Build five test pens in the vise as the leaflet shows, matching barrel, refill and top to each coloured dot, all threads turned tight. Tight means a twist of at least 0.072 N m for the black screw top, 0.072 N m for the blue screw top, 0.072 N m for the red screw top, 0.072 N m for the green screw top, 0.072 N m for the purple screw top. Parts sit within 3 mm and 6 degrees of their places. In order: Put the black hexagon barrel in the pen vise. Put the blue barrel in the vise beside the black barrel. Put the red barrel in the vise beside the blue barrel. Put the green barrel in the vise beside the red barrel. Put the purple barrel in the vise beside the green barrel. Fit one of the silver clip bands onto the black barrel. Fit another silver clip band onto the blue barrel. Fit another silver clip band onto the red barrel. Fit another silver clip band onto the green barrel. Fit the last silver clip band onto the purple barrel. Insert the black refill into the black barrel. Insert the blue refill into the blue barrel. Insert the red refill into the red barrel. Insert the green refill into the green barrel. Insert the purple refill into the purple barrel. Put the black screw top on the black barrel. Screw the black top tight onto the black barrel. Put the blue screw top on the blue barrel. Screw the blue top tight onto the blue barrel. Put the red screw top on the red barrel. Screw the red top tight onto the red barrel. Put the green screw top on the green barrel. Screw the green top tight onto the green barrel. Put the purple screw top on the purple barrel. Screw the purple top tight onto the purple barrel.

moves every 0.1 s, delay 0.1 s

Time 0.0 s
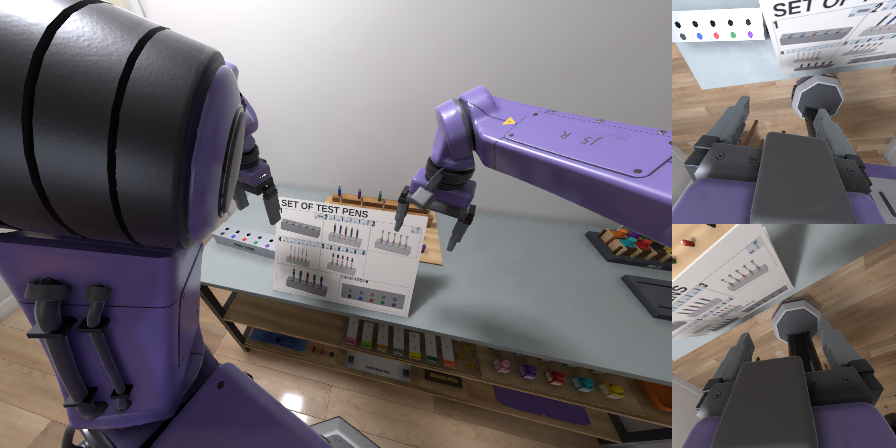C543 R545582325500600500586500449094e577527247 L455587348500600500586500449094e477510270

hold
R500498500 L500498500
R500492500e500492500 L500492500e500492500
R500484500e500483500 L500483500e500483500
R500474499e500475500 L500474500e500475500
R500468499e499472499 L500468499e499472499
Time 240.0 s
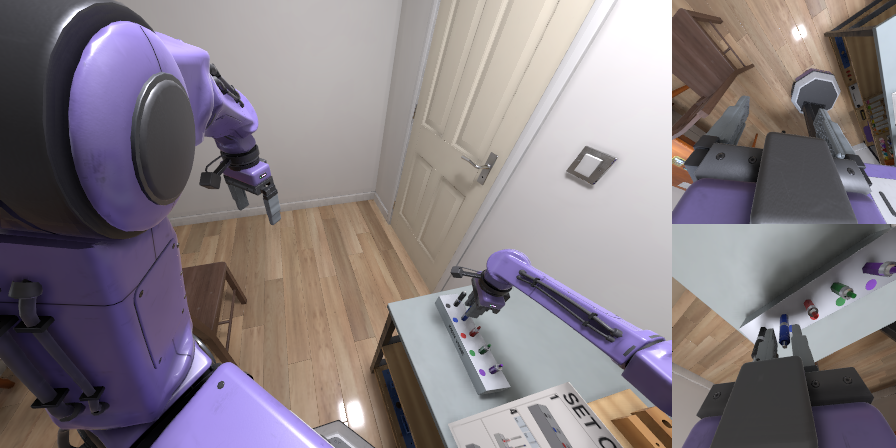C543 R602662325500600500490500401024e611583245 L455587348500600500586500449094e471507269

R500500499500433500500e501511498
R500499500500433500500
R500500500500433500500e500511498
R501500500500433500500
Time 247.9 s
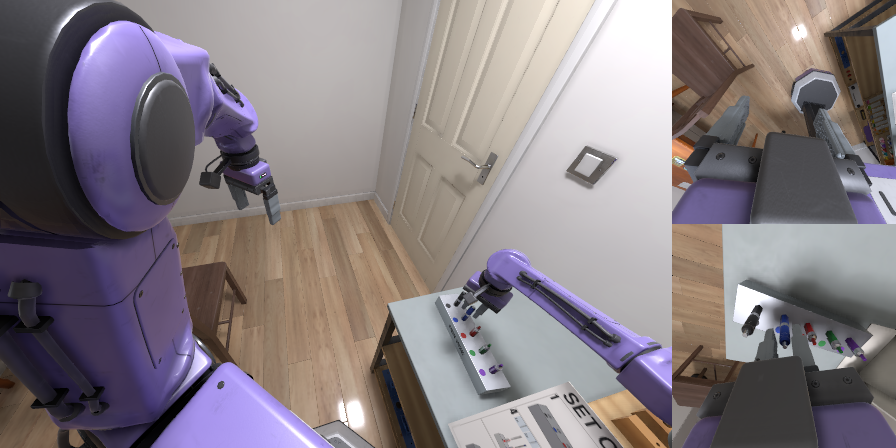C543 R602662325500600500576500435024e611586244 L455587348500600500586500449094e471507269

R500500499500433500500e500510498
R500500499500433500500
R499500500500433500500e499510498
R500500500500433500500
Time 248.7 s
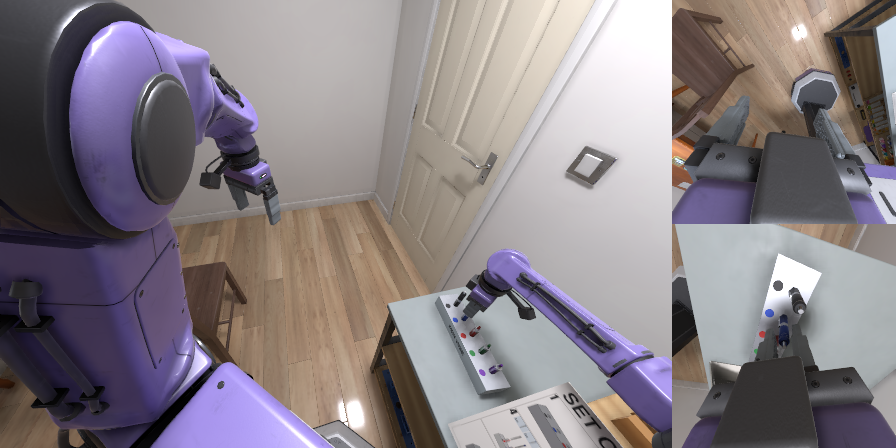C543 R602662325500600500566500575024e611592243 L455587348500600500586500449094e471507269

R500500500500432500500e499508498
R500499500500432500500
R500500500500432500500e498509499
R500500500500433500500
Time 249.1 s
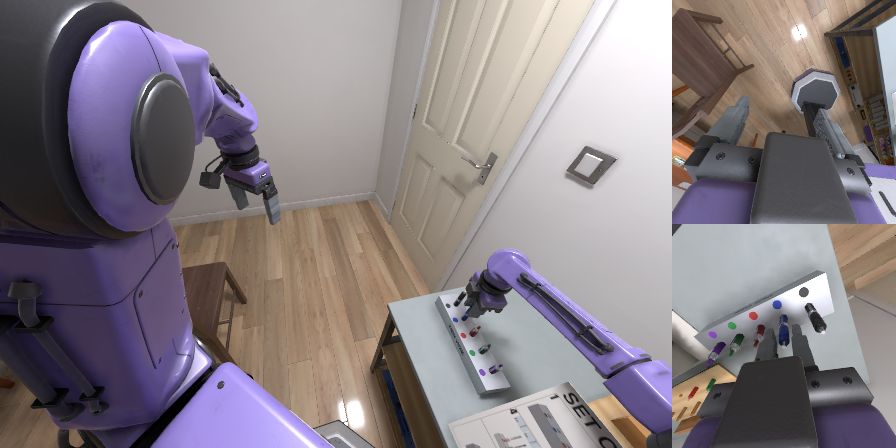C543 R602662325500600500494500600024e611594243 L455587348500600500586500449094e471507269

R500500500500433500500e498508499
R500500500500433500500
R500500499500433500500e499507498
R500500500501433500500
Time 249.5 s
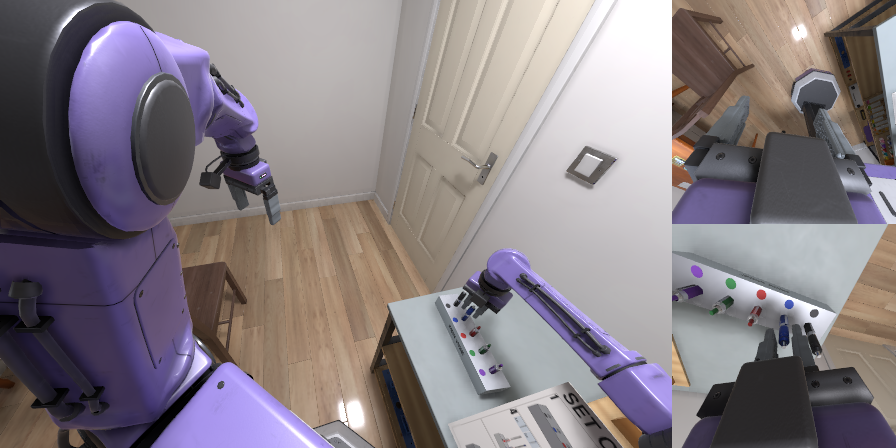C543 R602662325500600500425500567024e610596242 L455587348500600500586500449094e471507269

R500500500501433500500e499507498
R500500500500444500500
R500500500500465500500
hold
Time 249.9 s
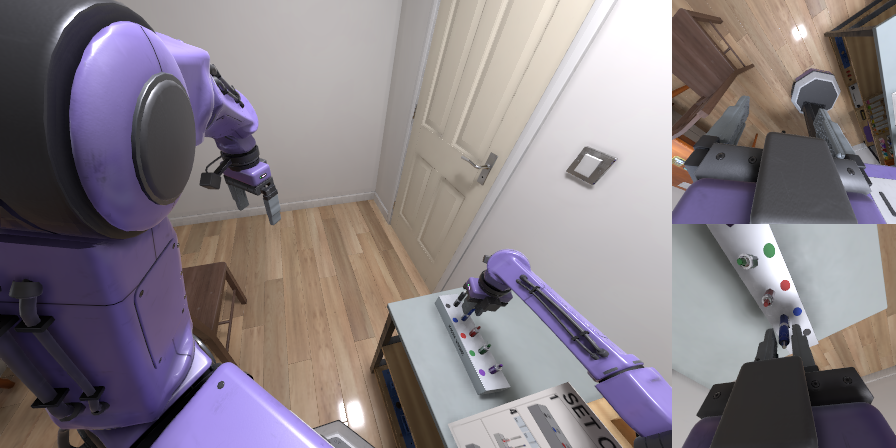C543 R602662325500600500400500506024e610598242 L455587348500600500586500449094e471507270

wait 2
R500500499500500500500
R500500499500500500476
hold
R500500500
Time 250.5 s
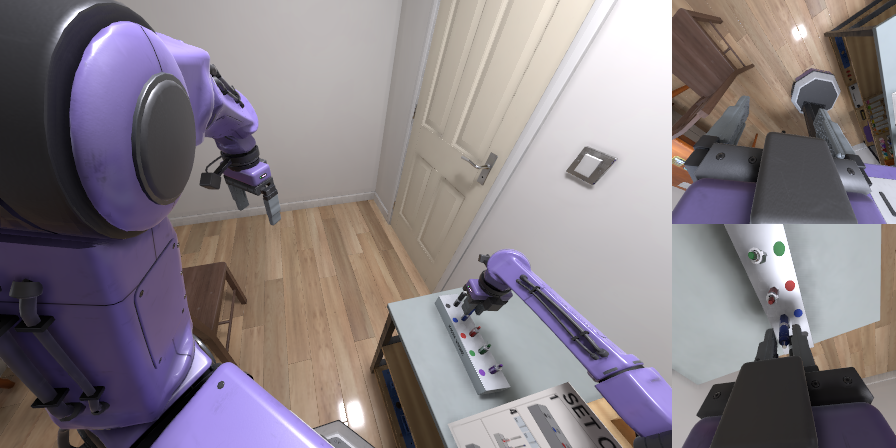C543 R602663325500600500400500503024e610598242 L455587348500600500586500449094e471507270

hold
hold
hold
R500500500500503500500
R500500500500521500500
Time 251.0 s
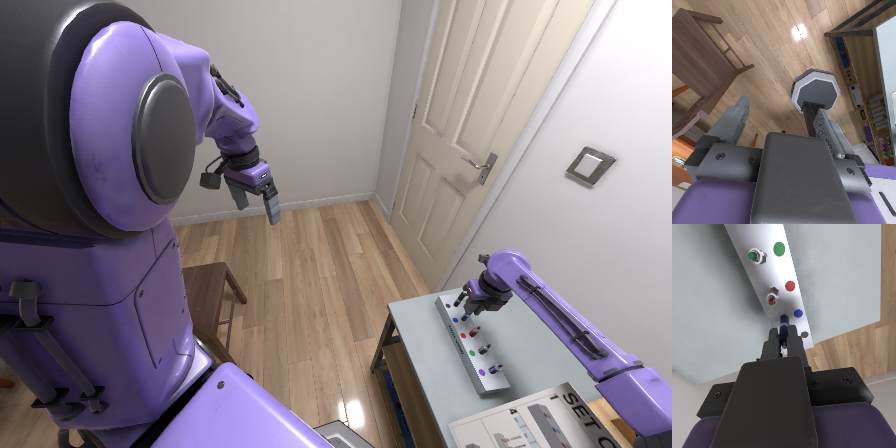C543 R602663325500600500400500503013e610598242 L455587348500600500586500449094e471507270

R500500500500542500500e501498500
R500500500500559500500
R500500500500565500500e501497501
R500500500500566500500
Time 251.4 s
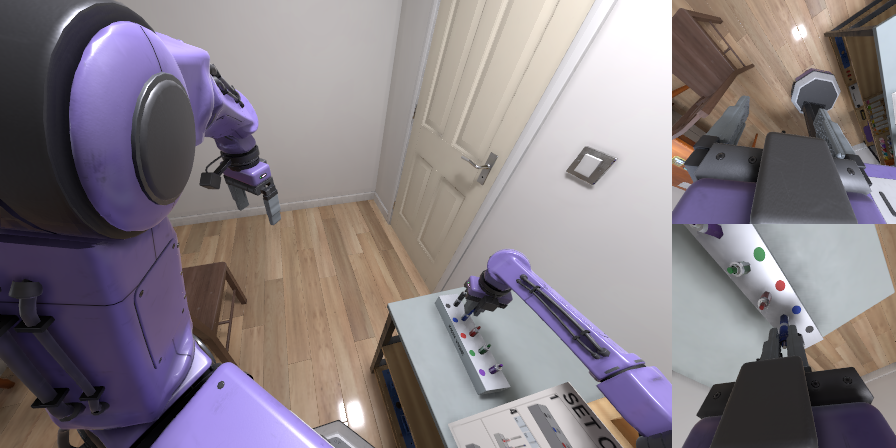C543 R602662325500600500412500548013e610596242 L455587348500600500586500449094e471507269

R500500500500566500500e501496501
R500500500500566500500
R500500500500567500500e501495501
R500500500500567500500
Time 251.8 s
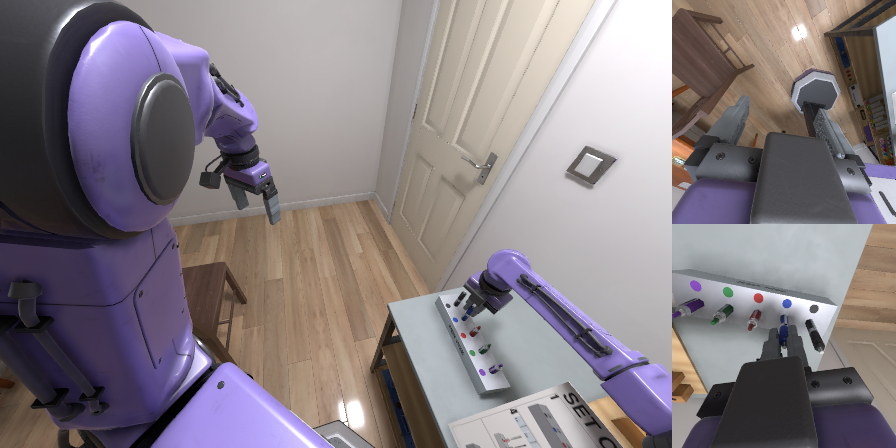C543 R602662325500600500470500595013e611594242 L455587348500600500586500449094e471507269

R500500500500567500500e501495500
R500500500500566500500
R500500500500566500500e500496502
R500500500500566500500
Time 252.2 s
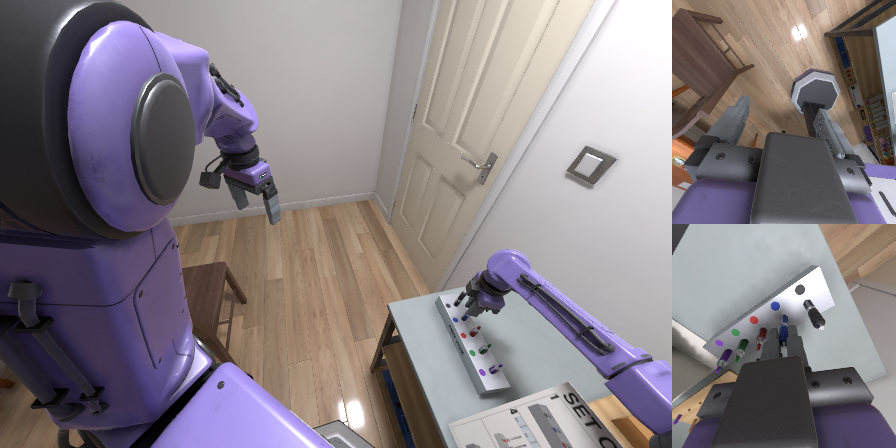C543 R602662325500600500545500589013e611592243 L455587348500600500586500449094e471507269

R500500500500567500500e500494502
R500500500500567500500
R500500500500567500500e500495503
R500500500500566500500
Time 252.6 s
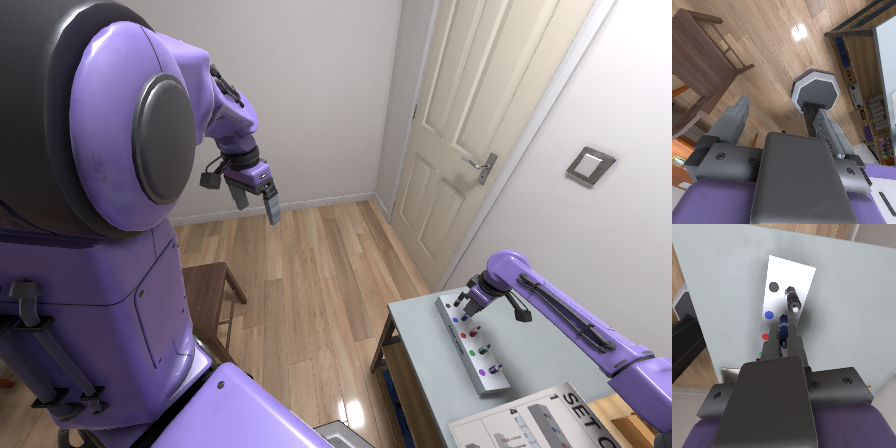C543 R602663325500600500595500533013e611590243 L455587348500600500586500449094e471507270

R500500500500566500500
R500500500500566500500e500493502
R500500500500566500500
R500500500500561500500
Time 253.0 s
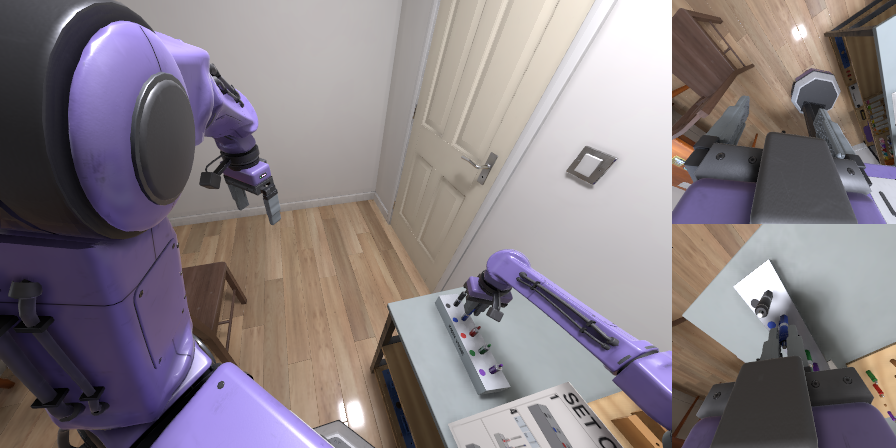C543 R602662325500600500591500458013e611587244 L455587348500600500586500449094e471507269

R500500500500554500500e500494501
R500500500500547500500
R500500500500541500500
R500500500500536500500
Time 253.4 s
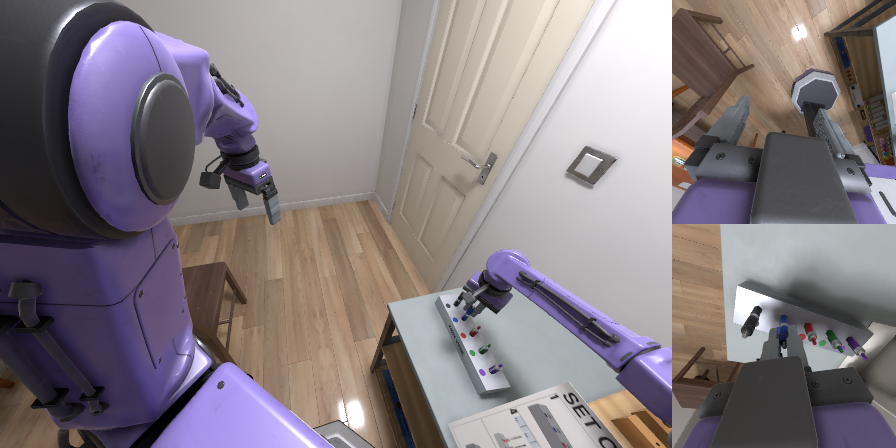C543 R602662325500600500550500413013e611585245 L455587348500600500586500449094e471507269

R500500500500533500500e500497500
R500500500500529500500
R500500500500527500500
R500500500500525500500
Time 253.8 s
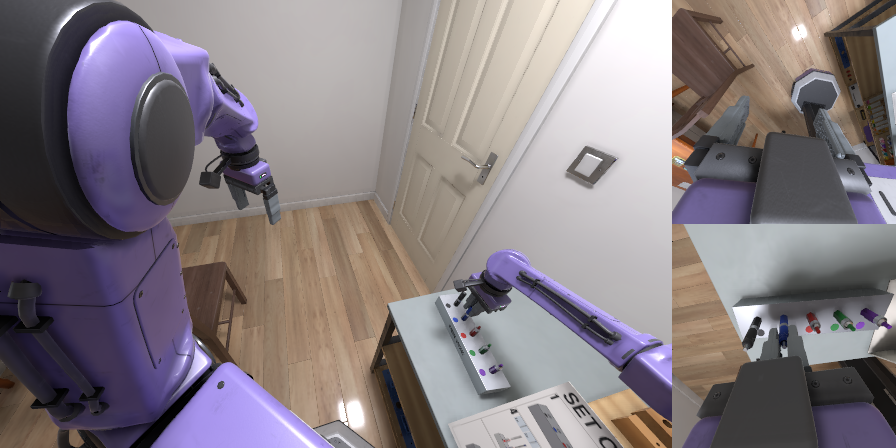C543 R602662325500600500514500401014e611584245 L455587348500600500586500449094e471507269

R500500500500525500500
R500500500500524500500e500497499
R500500500500524500500
R500500500500524500500
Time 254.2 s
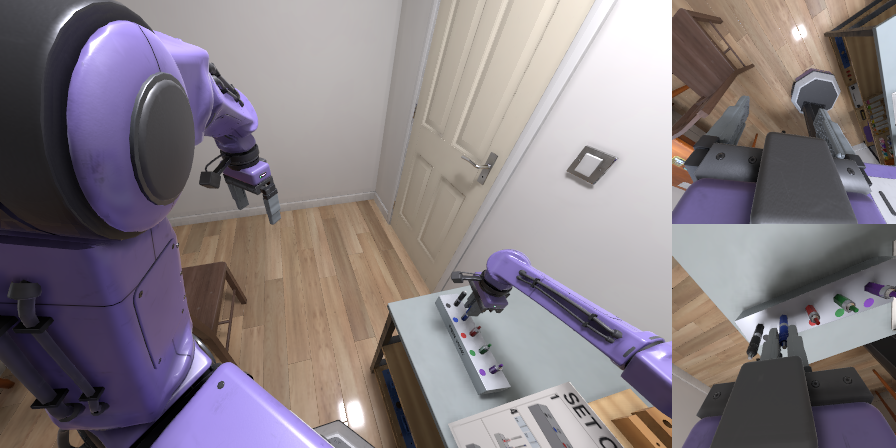C543 R602662325500600500486500401014e611583245 L455587348500600500586500449094e471507269

R500500500500523500500
R500500500500516500500
R500500500500509500500
hold
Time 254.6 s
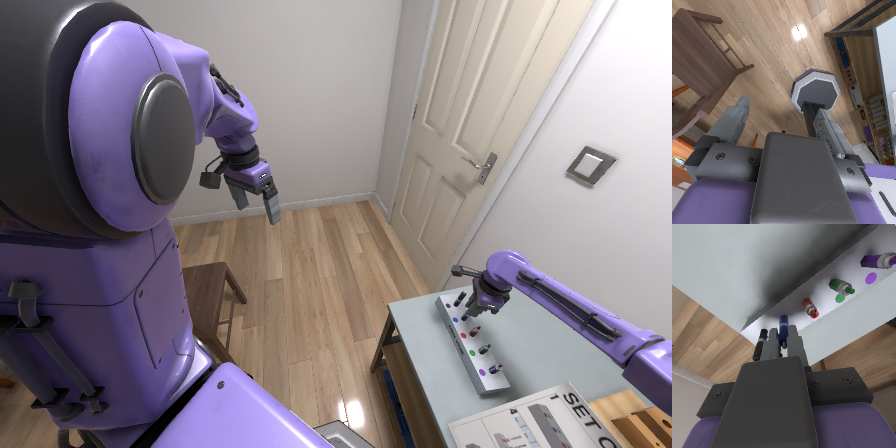C543 R602663325500600500464500407013e611581246 L455587348500600500586500449094e471507269

hold
hold
R500500500500494500500e501505498
R500500500500489500500
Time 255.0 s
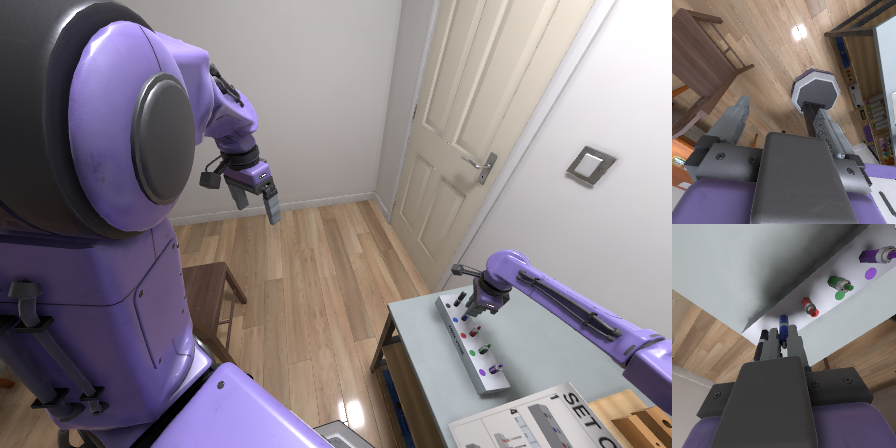C543 R602662325500600500463500407013e611582246 L455587348500600500586500449094e471507269

R500500500500489500500
R500500500500493500500
hold
hold
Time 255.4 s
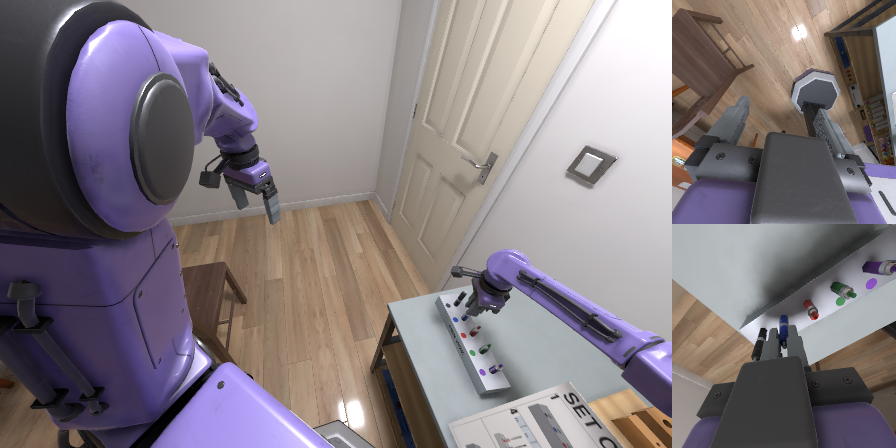C543 R602662325500600500473500404013e611582245 L455586348500600500586500449094e471507269

hold
R500500500500500500519
hold
hold
hold
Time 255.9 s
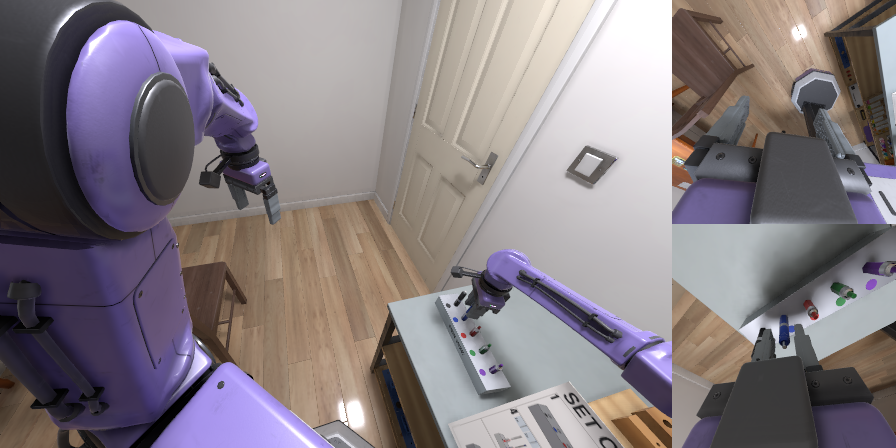C543 R602662325500600500473500404032e611582245 L455586348500600500586500449094e471507269

R500493500500498500500
R500480500500495500500
R500462500500490500500
R501446499500486500500e507476493
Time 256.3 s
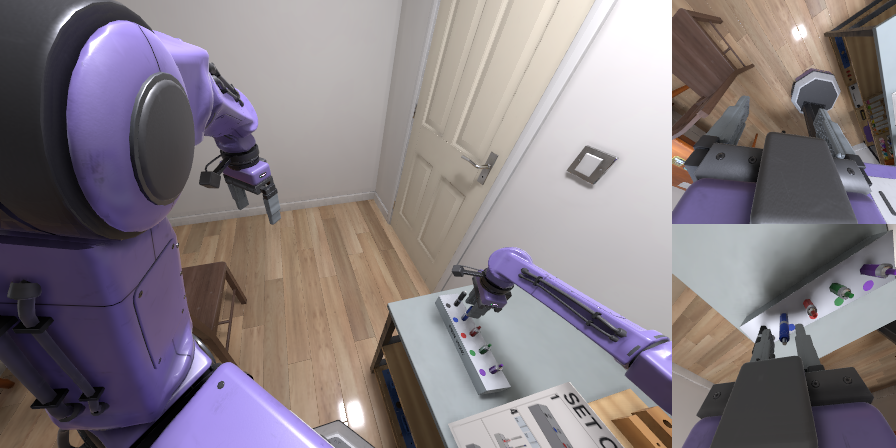C543 R602657325500600500477500403032e611580245 L455586348500600500586500449094e471507269

R505445489500482500500e513476484
R512454473500478500500e522482470
R520471456500476500500e529487456
R526487444499475500500e531495446
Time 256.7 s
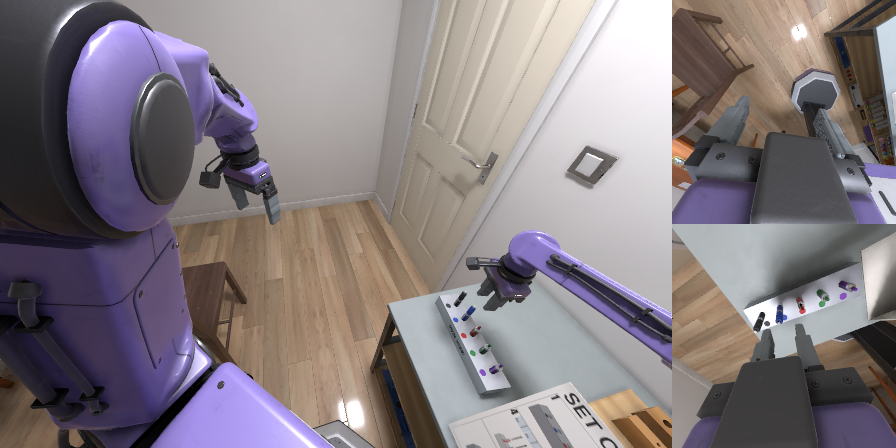C543 R606641318500600501500501400032e618573236 L455587348500600500586500449094e471507269

R529497438499476500500e529501440
R529503436499476500500e525505436
R529504436499477500500e520506435
R529505436499477500500e514505437
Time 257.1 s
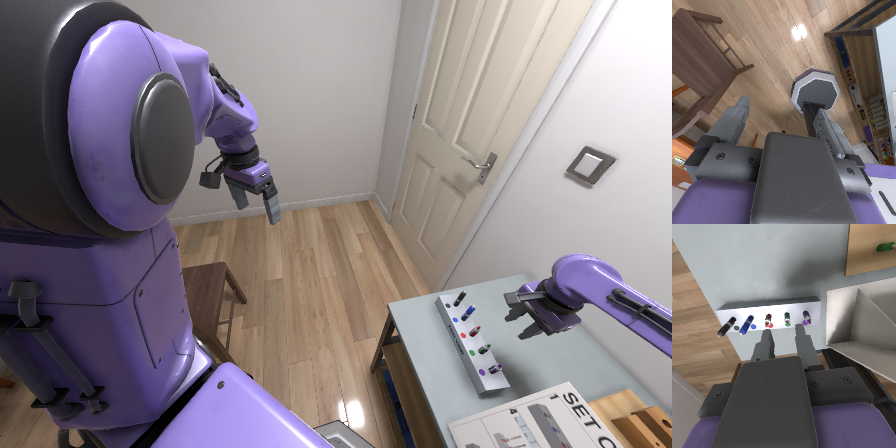C543 R615641298501600501528501404032e627574215 L455587348500600500586500449094e471507270

R529504436499477500500e509506436 Le500500500
R529504436499476501500e505508436
R529504436499476501500
R530505436499477500500
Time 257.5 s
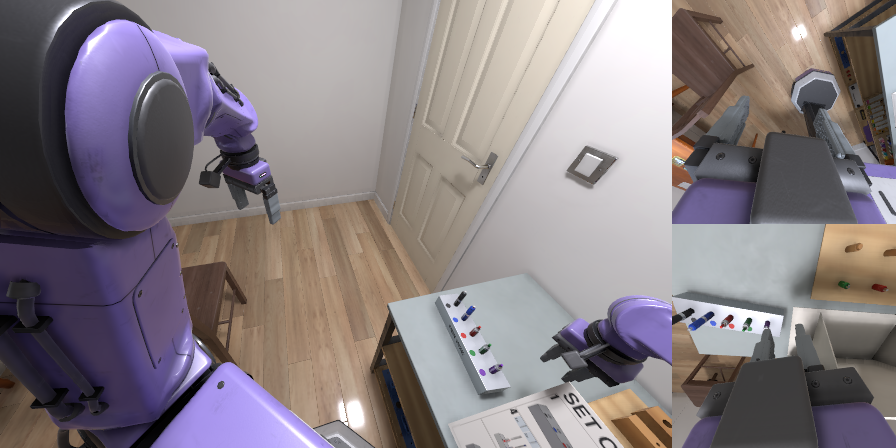C543 R624642277500600501553501415032e629576194 L455587348500600500586500449094e471507270

R529505436499477500500
R529505436499477500500
R529504437499476500500
R529505436499476500500
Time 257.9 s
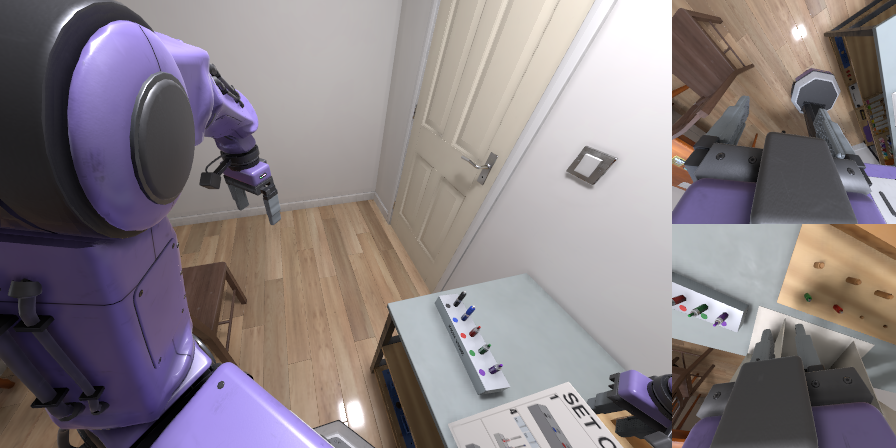C543 R634644256500600501573501432032e625577173 L455587348500600500586500449094e471507270

R529506437499476500500
R529510437499476500500
R525520444499476500500
R520536455499475500500
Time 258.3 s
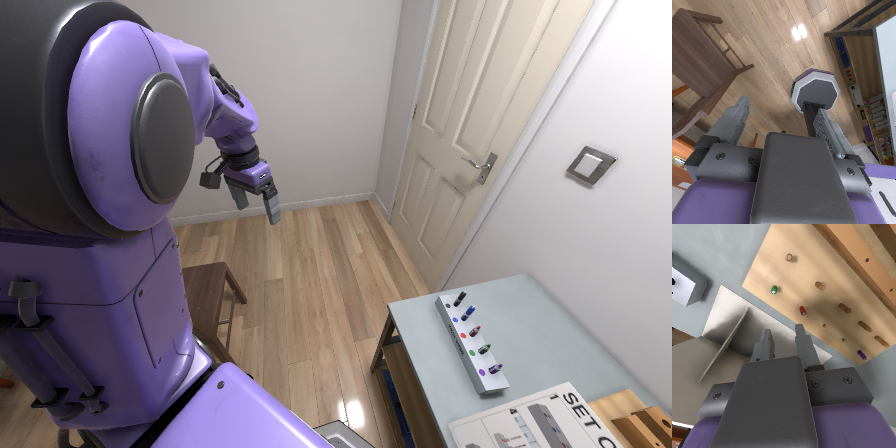C543 R644647236500600501589500455032e617578157 L455587348500600500586500449094e471507270

R513552471499476500500
R507562485500478500500
R503559495500482499500
R500549499500487499500
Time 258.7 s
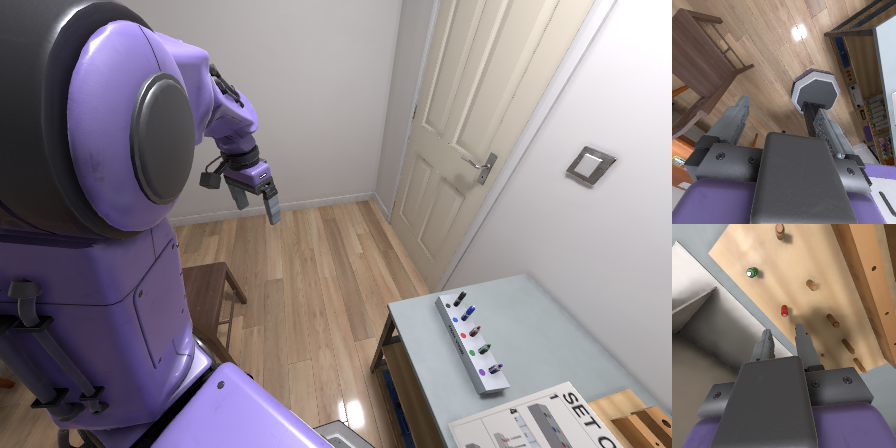C543 R647665228499600500598501479032e616579156 L455587348500600500586500449094e471507270

R500533500500491499500
hold
hold
hold
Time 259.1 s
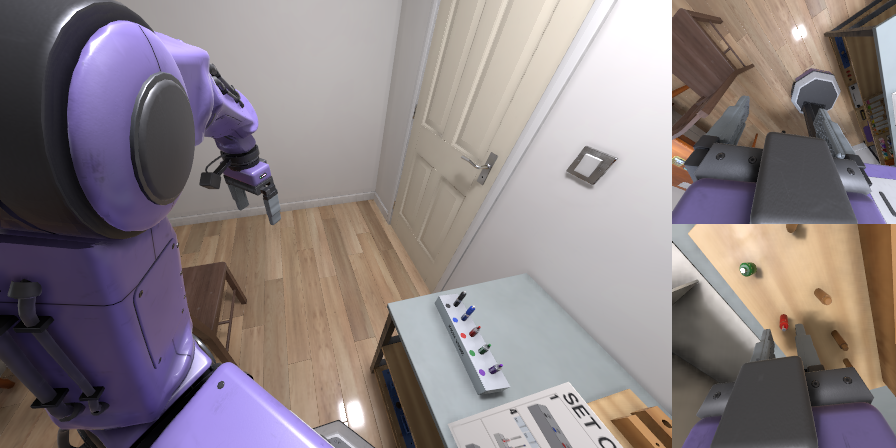C543 R647674228500600500599500487032e618580159 L455587348500600500586500449094e471507270

hold
R500510500
R500520500
R500528500
R500526501
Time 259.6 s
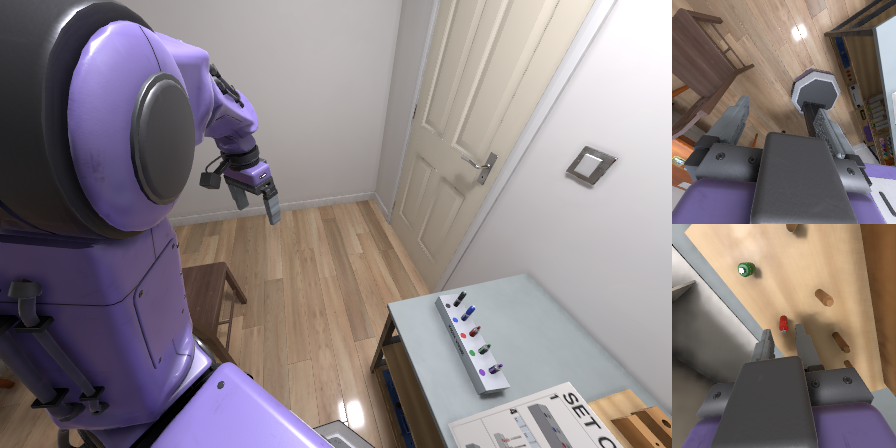C543 R647677228500600500599500487032e620580162 L455587348500600500586500449094e471507270

R500518500
hold
R499502500
hold
